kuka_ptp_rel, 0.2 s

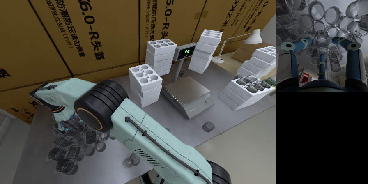R joints -43 47 61 -7 66 -154, 458 430 933, -1 -1 -100, -95 -32 1, 62, tips 0 -39 146, 34 19 146, -34 20 147. Torso joints 257. Base. Head -22 47. Camera 47 180 1505, 63 -26 -73, -38 -93 0

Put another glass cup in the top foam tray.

PTP_REL {A1 0.20, A2 1.05, A3 1.10, A4 -0.09, A5 -2.17, A6 0.06}
GRIP(62.6)
